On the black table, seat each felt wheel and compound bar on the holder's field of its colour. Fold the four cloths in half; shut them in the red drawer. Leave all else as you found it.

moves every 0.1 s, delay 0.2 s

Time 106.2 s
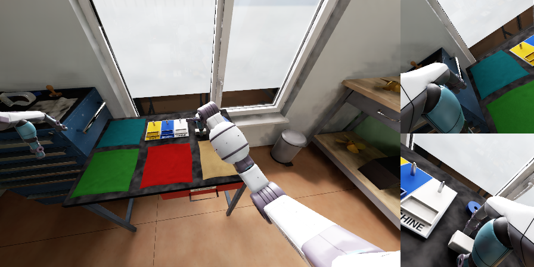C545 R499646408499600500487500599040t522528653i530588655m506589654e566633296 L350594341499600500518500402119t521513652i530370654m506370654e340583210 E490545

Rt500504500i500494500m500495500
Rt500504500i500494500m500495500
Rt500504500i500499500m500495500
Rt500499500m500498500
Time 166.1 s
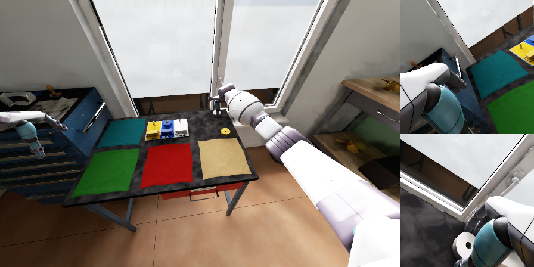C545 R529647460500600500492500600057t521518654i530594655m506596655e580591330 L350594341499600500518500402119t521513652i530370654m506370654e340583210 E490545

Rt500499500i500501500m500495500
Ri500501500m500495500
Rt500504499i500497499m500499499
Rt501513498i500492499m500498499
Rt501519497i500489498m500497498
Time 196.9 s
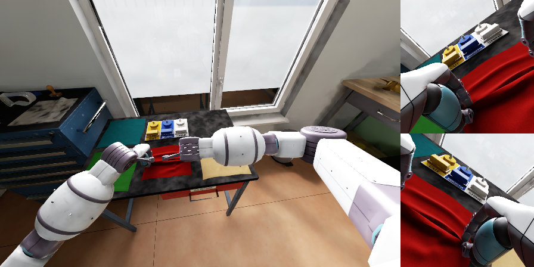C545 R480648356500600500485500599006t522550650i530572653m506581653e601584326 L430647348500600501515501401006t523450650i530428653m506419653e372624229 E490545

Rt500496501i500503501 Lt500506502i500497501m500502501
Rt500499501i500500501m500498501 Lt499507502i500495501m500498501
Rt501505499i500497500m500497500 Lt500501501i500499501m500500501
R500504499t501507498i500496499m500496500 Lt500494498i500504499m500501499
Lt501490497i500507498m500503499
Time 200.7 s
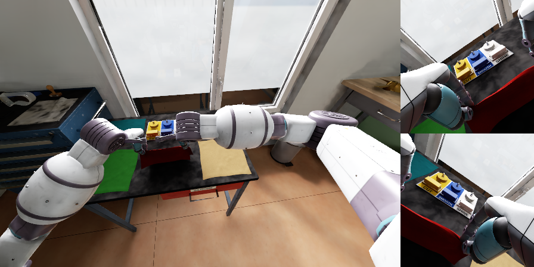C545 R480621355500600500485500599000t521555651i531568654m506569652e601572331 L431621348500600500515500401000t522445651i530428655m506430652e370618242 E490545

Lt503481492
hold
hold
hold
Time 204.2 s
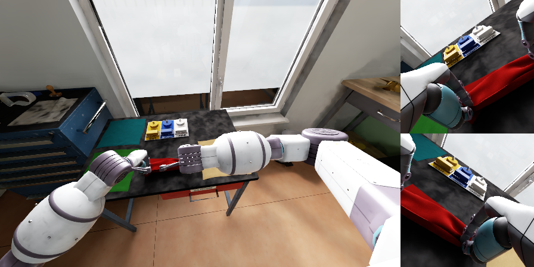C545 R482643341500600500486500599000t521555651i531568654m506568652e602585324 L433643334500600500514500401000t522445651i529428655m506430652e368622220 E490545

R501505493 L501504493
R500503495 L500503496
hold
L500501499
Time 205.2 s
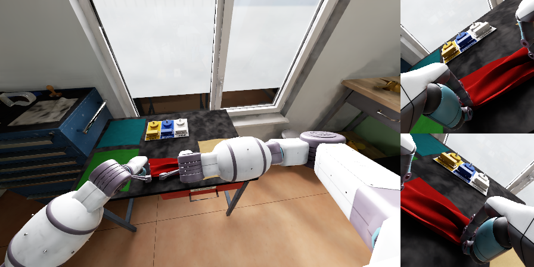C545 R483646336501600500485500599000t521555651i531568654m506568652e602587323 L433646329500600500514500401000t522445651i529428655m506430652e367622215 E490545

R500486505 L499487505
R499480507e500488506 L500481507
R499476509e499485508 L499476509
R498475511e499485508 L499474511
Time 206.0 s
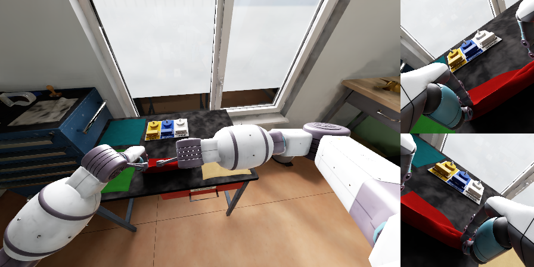C545 R482633341500600500485500599000t521555651i531568654m506568652e601580327 L433633334500600500514500401000t522445651i529428655m506430652e367620225 E490545

R497483521 L497482522
R497485522e498488506 L497484523e502494525
R497486524e498487506 L497486523
R496487525e498489505 L496488524
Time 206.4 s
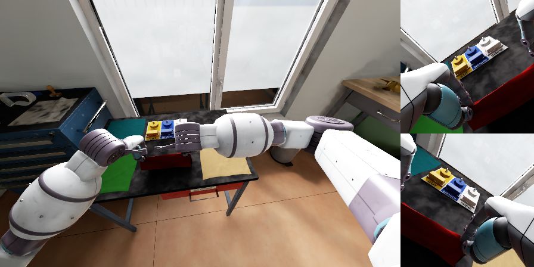C545 R481625349501600500485500599000t521555651i531568654m506568652e601576329 L432624342499600500514500401000t522445651i529428655m506430652e368619236 E490545

R496490525e497492504 L496491525
R496492526e497494504 L496493526
R496496527e497495503 L496495527
R496498527e496496503 L496498527
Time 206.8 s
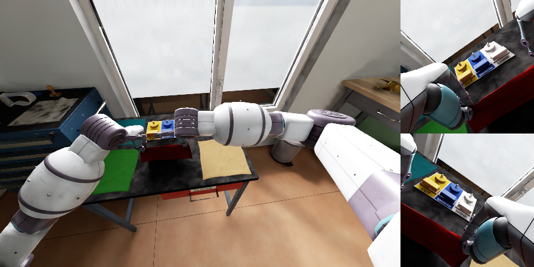C545 R479620359501600500485501599000t521555651i531568654m506568652e599571332 L430619352499600500514500401000t522445651i529428655m506430652e370617245 E490545

R496499527e496496503 L496499528
R497502527e496499503 L496502527
R497501527e496499502 L496501527
R497501523e496499502 L497501523
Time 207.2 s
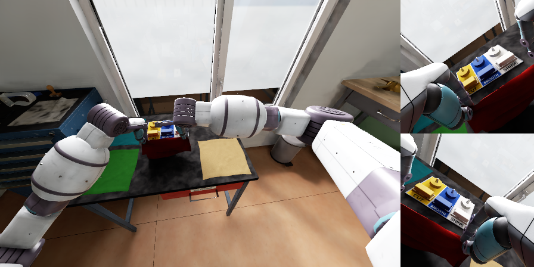C545 R478619370501600499485501599000t521555651i531568654m506568652e597569333 L429618363500600499514499401000t522445651i529428655m506430652e373615253 E490545

R497501518e496499502 L498501518
R498501511e498500501 L498501511
R499500507 L499500507
hold
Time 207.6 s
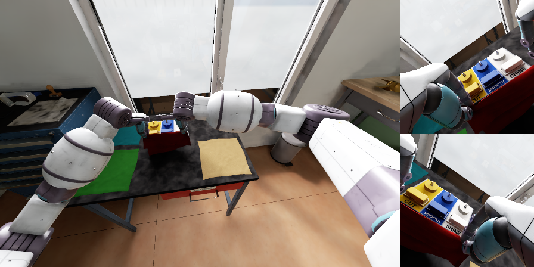C545 R476619380501600499485501599000t521555651i531568654m506568652e595568334 L427619372500600499514499401000t522445651i529428655m506430652e375614259 E490545

hold
L500500500
hold
hold
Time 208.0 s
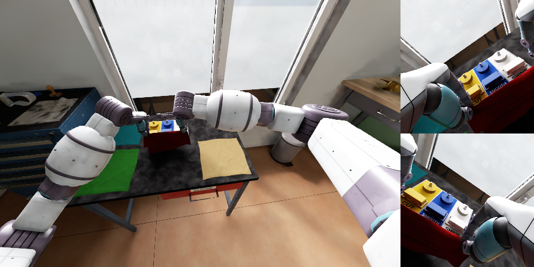C545 R476619382501600500485500599000t521555651i531568654m506568652e594569334 L427619375499600500514500401000t522445651i529428655m506430652e376614260 E490545

hold
hold
hold
hold
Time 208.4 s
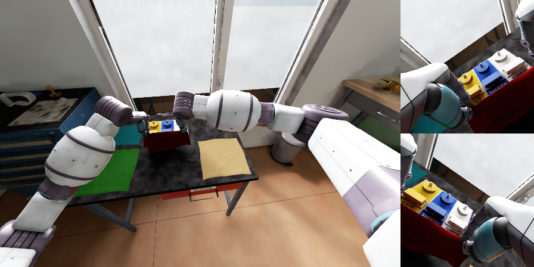C545 R476619382500600500485500599000t521555651i531568654m506568652e594569334 L427619375499600500514500401000t522445651i529428655m506430652e376614260 E490545

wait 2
R500501499 L500501498
R501502497 L500502497
R501504494 L501504494
R502505491 L501505491
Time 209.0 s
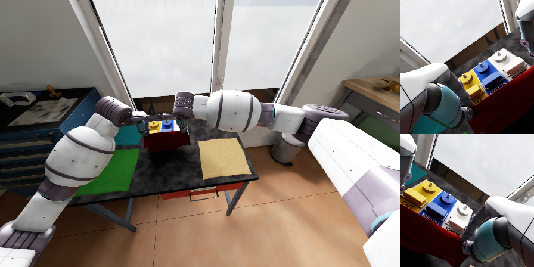C545 R476620381500600500485500599000t521555651i531568654m506568652e594569334 L427619374499600500514500401000t522445651i529428655m506430652e376614260 E490545

R502507487 L502507487
R502509484 L502508484
R502510483 L502511482
R502511482e505504497 L502510483
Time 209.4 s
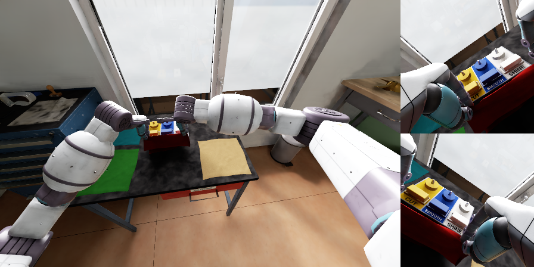C545 R477622377500600500485500599000t521555651i531568654m506568652e596570333 L428621370500600500514500401000t522445651i529428655m506430652e375615257 E490545

R503510482 L502509483
R503508482 L503508482
R503507482 L503508481
R502506481 L503506481
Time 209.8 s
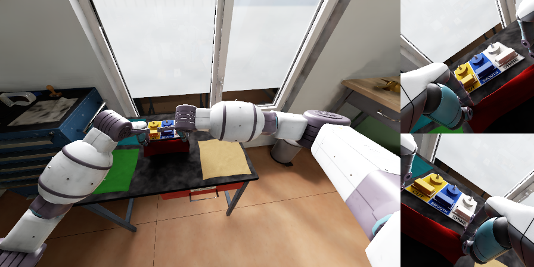C545 R478626370500600500485500599000t521555651i531568654m506568652e597572332 L428625363499600500514500401000t522445651i529428655m506430652e374618250 E490545

R503505481 L502505481
R503505481 L503504481
R503505481e503502498 L503505481
R502506481e503502498 L502506481
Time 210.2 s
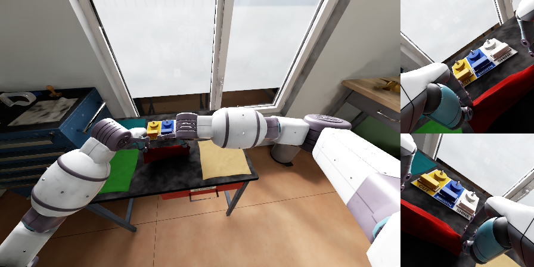C545 R479628362500600500486500599000t521555651i531568654m506568652e599575330 L430628355499600500514500401000t522445651i529428655m506430652e372619243 E490545

R502507482e503504497 L502507481
R502508482e502507496 L502508482
R503510482e502507496 L503509482
R503510482e502507497 L502510483
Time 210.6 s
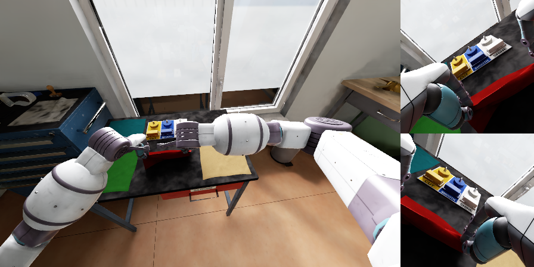C545 R480631355500600500485500599000t521555651i531568654m506568652e600577329 L431630347499600500514501401000t522445651i529428655m506430652e370620237 E490545

R503510483e502507497 L502510483
R502510483e502508496 L502511483
R502511484e501508496 L503511483
R502513484e501508496 L503512483
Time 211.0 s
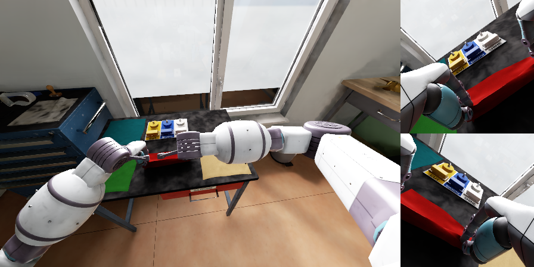C545 R481635347500600500485500599000t521555651i531568654m506568652e601580327 L432634340499600500514500401000t522445651i529428655m506430652e369621230 E490545

R502513484 L502513484
R502512485 L502512485
R503514485 L502513485
R503513485 L502513485
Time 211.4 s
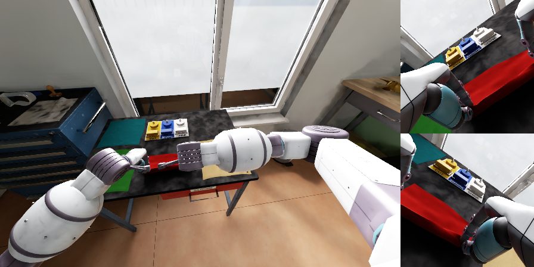C545 R482640341500600500485500599000t521555651i531568654m506568652e602583326 L433639333499600500514500401000t522445651i529428655m506430652e367621223 E490545

R502511487 L502511488
R501509490 L501509490
R501506494 L500507493e496497493
R500504496 L500504496
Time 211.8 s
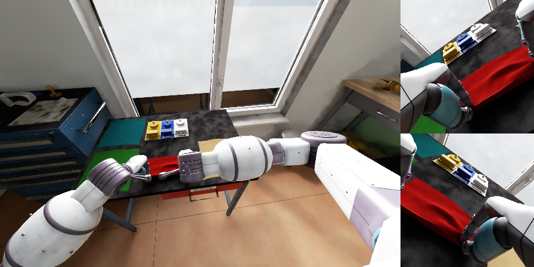C545 R483645335500600500485500599000t521555651i531568654m506568652e602587323 L434644328499600500514500401000t522445651i529428655m506430652e367622216 E490545

hold
hold
hold
R501500499 L500500499
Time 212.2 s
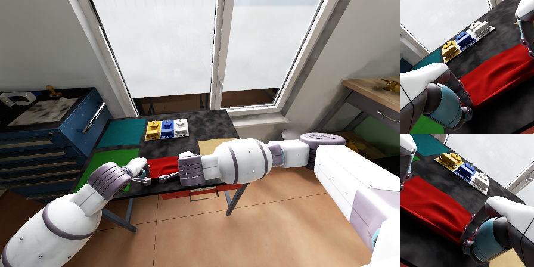C545 R483646333500600500485500599000t521555651i531568654m506568652e602589323 L434645326499600500514500401000t522445651i529428655m506430652e366621214 E490545

R501500498t502509496i499492496m500502500 L500500498t502491496i500511495m500498500
R501500497t501490501i499507500m500511502e500498501 L500500496t500510501i501497499m500490502
R501499495t500477503i499517501m500516503e500498501 L501499495t500523502i501487499m500484502
R501497493t501474503i499518501m499516502e500499501 L501497493t500527503i500486500m500485502
R501495492i500513501 L501495492t500519502m500492501
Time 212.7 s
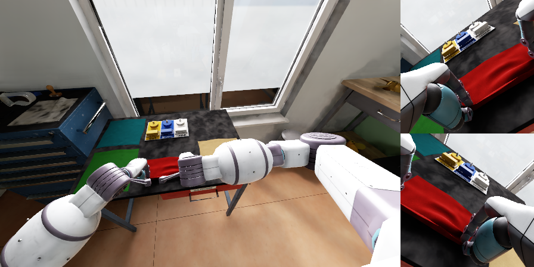C545 R484646333500600500485500599001t521552651i530571653m506574653e602588323 L434645325499600500514500401002t522448651i530427654m506425653e366621213 E490545

R501493493t500493500i500504500m500504500 L501493493t500507501
R500492495 L501492495t500501500
R500491496m500499500 L501491496
R500491498 L500491497
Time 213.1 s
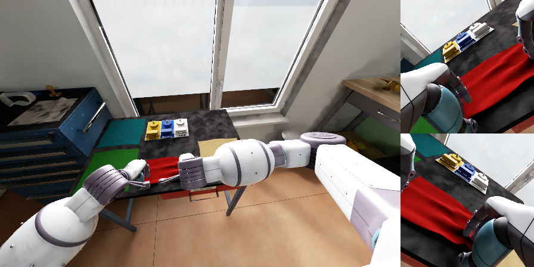C545 R484643330500600500485500599037t521529653i530587655m506587654e602588323 L434643322499600500514500401037t522471654i530414654m505414655e365620212 E490545

R500490499 L500490499
R500490499 L500490499
R500489500 L500490500
R500489500e500493503 L500490500
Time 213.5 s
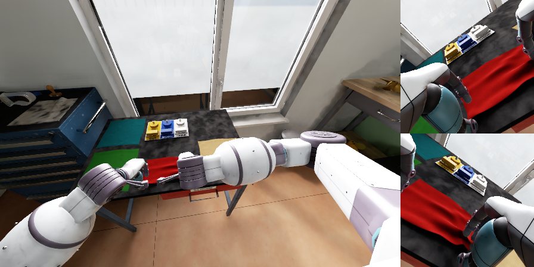C545 R484640329500600500485500599036t521530653i530586655m506586654e602587323 L434639321499600500514500401036t522470653i530413654m505414655e364619213 E490545

R500490500e499492504 L500489500
R500491500 L500490500
R500493500 L500492500
R500493500 L500493501
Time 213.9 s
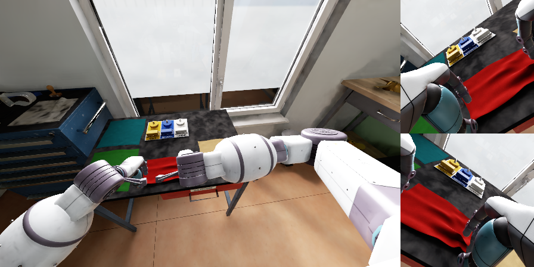C545 R484636329500600500485500599036t521530653i530586655m506586654e602585325 L434635321499600500514500401036t522470653i530413654m505414655e364619215 E490545

R500495500 L500495500
R500497500
L500499500
R500499500
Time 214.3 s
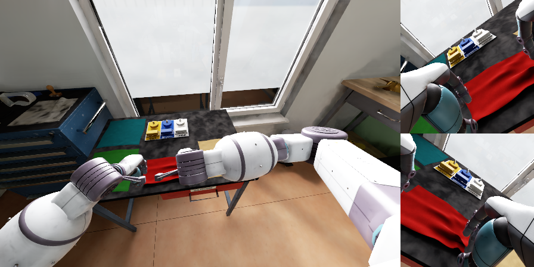C545 R484633329500600500485500599036t521530653i530586655m506586654e601584325 L434632321499600500514500401036t522470653i530413654m505414655e364619216 E490545

hold
hold
L500501501499500500500
L500502502498500499500
L500505503497500499500
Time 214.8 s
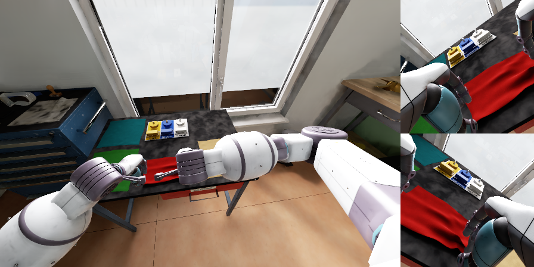C545 R484633329500600500485500599036t521530653i530586655m506586654e601584325 L434632321499600500514500401036t522470653i530413654m505414655e364619216 E490545

L500508504496500499500
L501511506494500499500
L501513508493500499500
L501515507493500499500
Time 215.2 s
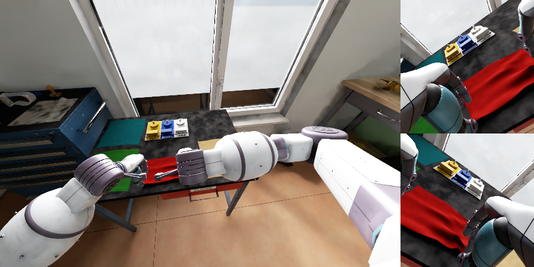C545 R484633329500600500485500599036t521530653i530586655m506586654e601584325 L435635323501600495514495401036t522470653i530413654m505414655e365619218 E490545

L500516505495500500500
L501515502497500500500
L500513501
L500509500
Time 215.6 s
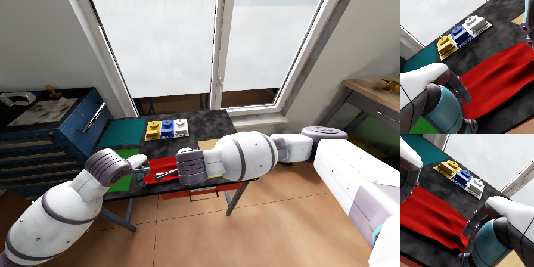C545 R484633329500600500485500599036t521530653i530586655m506586654e601584325 L435641325501599486514486402036t522470653i530413654m505414655e367621222 E490545

L500506500
hold
hold
hold
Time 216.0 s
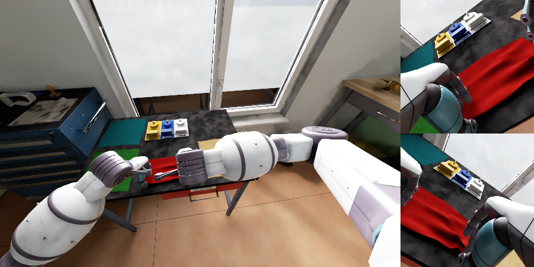C545 R484633329500600500485500599036t521530653i530586655m506586654e601584325 L435644325502599486514486402036t522470653i530413654m505414655e368622221 E490545

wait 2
L500501500
hold
L500502500
hold
L500501500
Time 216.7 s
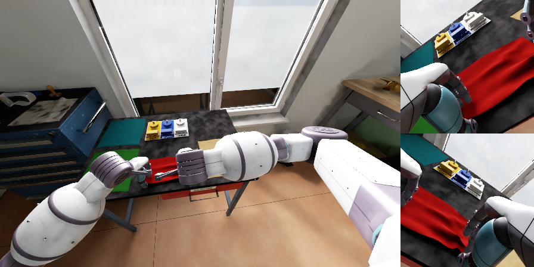C545 R484633329500600500485500599036t521530653i530586655m506586654e601584325 L435645325502599486514486402036t522470653i530413654m505414655e368622221 E490545

L500501500
L500502498
L500502496
L501501494
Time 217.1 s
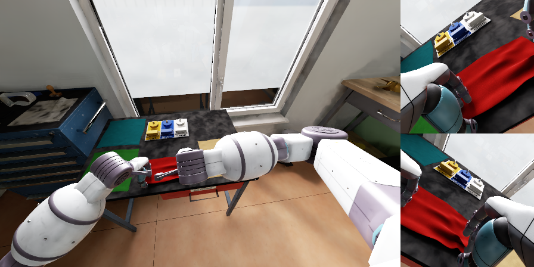C545 R484633329500600500485500599036t521530653i530586655m506586654e601584325 L435645325502599486514486402036t522470653i530413654m505414655e368622221 E490545

L501501494
L501501493
L501501494
L501501494i500501500
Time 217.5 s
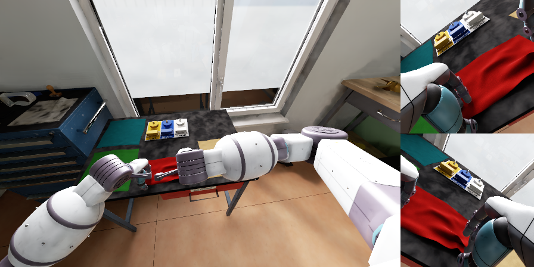C545 R484633329500600500485500599036t521530653i530586655m506586654e601584325 L435646323502599486514486402036t522470653i530413654m505414655e368622219 E490545

L501501494
L501501494
Lm501500500
hold
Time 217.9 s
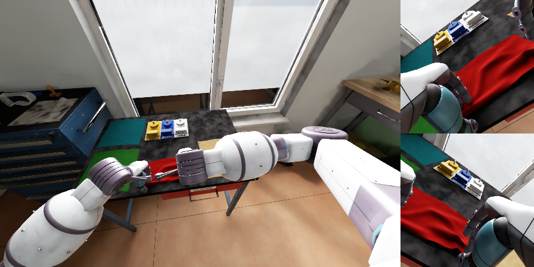C545 R484633329500600500485500599036t521530653i530586655m506586654e601584325 L436646320502599486514486402036t522470653i530414654m505414655e367622217 E490545

hold
Li501500501
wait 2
R499501501 L500501500m499500500
R499502503499500500500
R499503506498500500500
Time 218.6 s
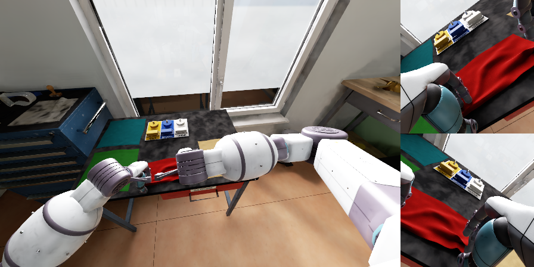C545 R484633329500600500485500599036t521530653i530586655m506586654e601584325 L436646320502599486514486402036t522470653i530414655m506414654e367622217 E490545

R498505510497500500500
R498507513495500499500 Li499499499
R497508515494500499500
R497509516494500500500e500497502
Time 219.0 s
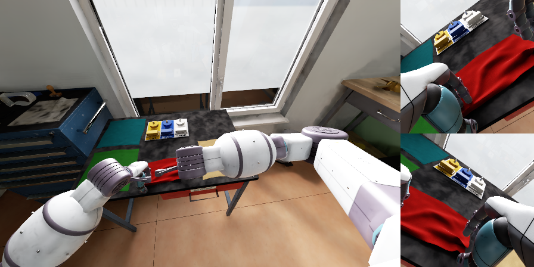C545 R483635331501600497485503599036t521530653i530586655m506586654e601584325 L436646320502599486514486402036t522470653i530414655m505414654e367622217 E490545

R497510515494500500500e499497502
R497512513496500500500
R497514511497500500500 Lm501500500
R499515506
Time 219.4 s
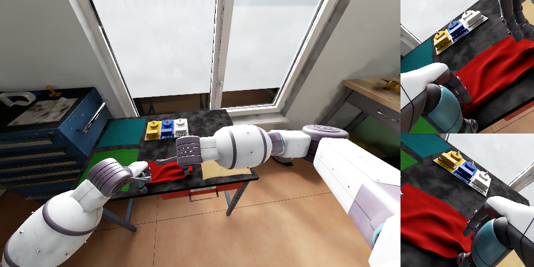C545 R482638337502599488486512598036t521530653i530586655m506586654e601583326 L436646320502599486514486402036t522470653i529414654m505414654e367622217 E490545

R500512502
R500509500 Li501500501
R500505500
R500502500
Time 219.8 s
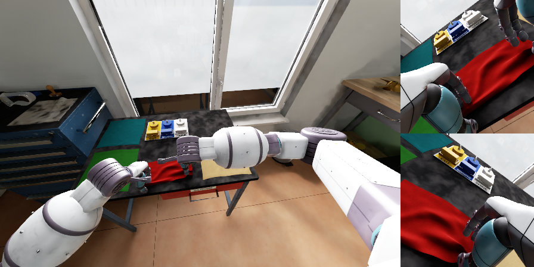C545 R482644339502599486486514598036t521530653i530586655m506586654e601585325 L436646320502599486514486402036t522470653i529414654m506414654e367622217 E490545

R500501500
hold
hold
Lm499500500
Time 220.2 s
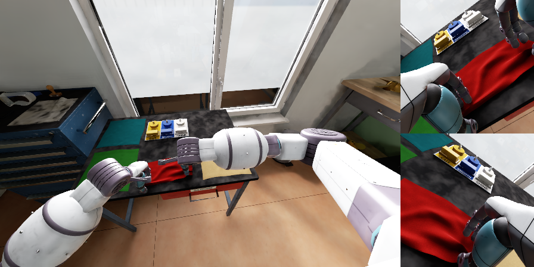C545 R482645339502599486486514598036t521530653i530586655m506586654e601586325 L436646320502599486514486402036t522470653i530414655m506414654e367622217 E490545

hold
R500501500 Li500499500
hold
R500502500
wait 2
R500501500 Li500499500
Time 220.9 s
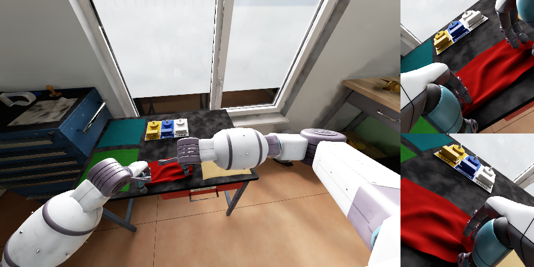C545 R482645339502599486486514598036t521530653i530586655m506586654e601586325 L436646320502599486514486402036t522470653i530414655m505414654e367622217 E490545

hold
R500502502
R499501505
R499501507
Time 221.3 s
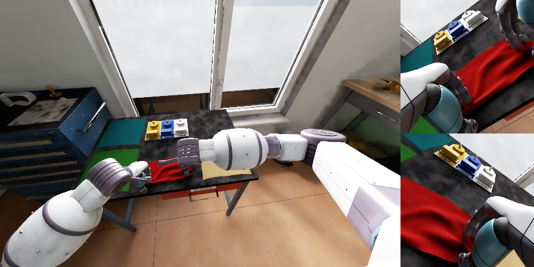C545 R482646339502599486486514598036t521530653i530586655m506586654e601586324 L436646320502599486514486402036t522470653i530414655m505414654e367622217 E490545

R499501508
R499502507
R499501507 Lm501500500
R499501507
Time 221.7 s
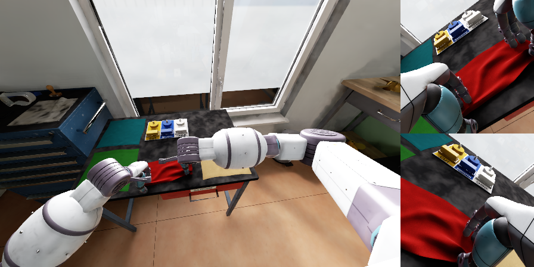C545 R481646342502599486486514598036t521530653i530586655m506586654e601586325 L436646320502599486514486402036t522470653i530414655m505414654e367622217 E490545

R499501508
R499502507
R499502507 Lm499500500
R499502507i500502500
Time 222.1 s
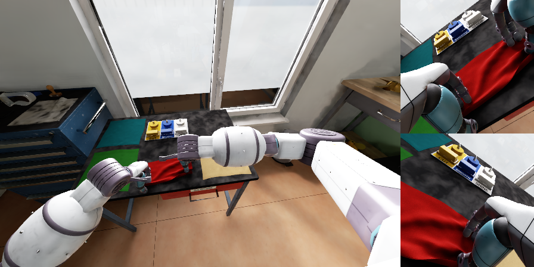C545 R481646345502599486486514598035t521530653i530585654m506586654e600586325 L436646320502599486514486402036t522470653i530414655m506414654e367622217 E490545

R499502507i500504501m500501501
R500502505m500502501
hold
Ri500504501
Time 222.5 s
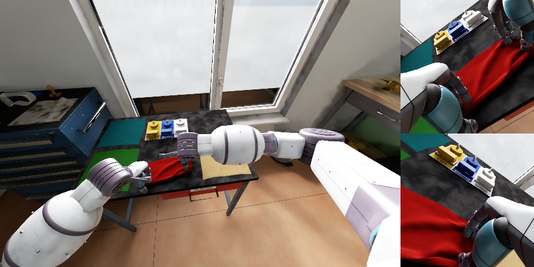C545 R480647347502599486486514598034t521530653i530584654m506585654e600586325 L436646320502599486514486402036t522470653i530414655m505414654e367622217 E490545

hold
Rm501503501
R500501500502500500500
R501501500504500500500 L500501500
R501502499505500500500i500503500m500503501 L500501498
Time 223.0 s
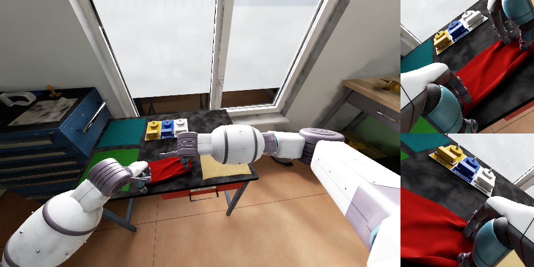C545 R480646348502599487485514598036t521530653i530586655m506585654e600586325 L436646320502599486514486402036t522470653i530414655m505414654e367622217 E490545

R501501499505500501500 L501501495i500500501m501500500
R500501499506500501500 L501501494i500501500
R500501499506500501500i500499500m499501500 L501501493
R500501499506500501500i500498500 L501501493
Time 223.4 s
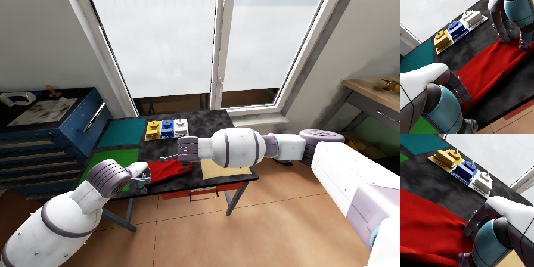C545 R481647348501600494485506599038t521530653i530589655m506588655e600587325 L436646319502599487514486402037t522470653i530412655m506414654e367622216 E490545

R500500499505500501500i500497500m499499500 L501500494i500502500
R500501497503500500500 L501500494
R500501495m500498500 L501500494
R501501494 L501500494
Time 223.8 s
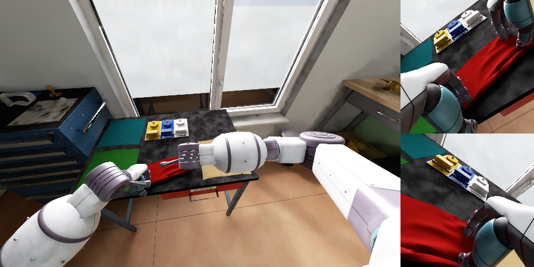C545 R481647348500600501485499599037t521530653i530587655m505588655e601588323 L436646316502599486514486402036t522470653i530414655m506414654e366621214 E490545

R501501494 L501500494
R501502494 L501501493i500501499
R501502494 L501501493
R501502493 L500501494
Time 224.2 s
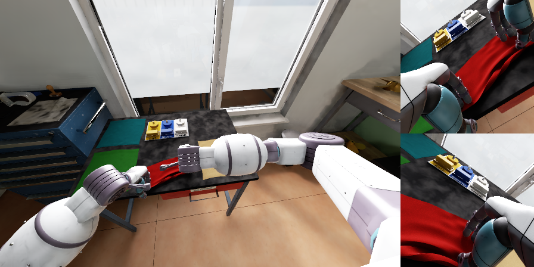C545 R481647345500600502485498599036t521530653i530586655m505586655e601589323 L437646313502599486514486402036t522470653i530414655m506414654e366621212 E490545

R501502493t500498501 L500501495m499500500
Rm500500499 L500501496
Rt500496501
Rm501500499 Li500500501
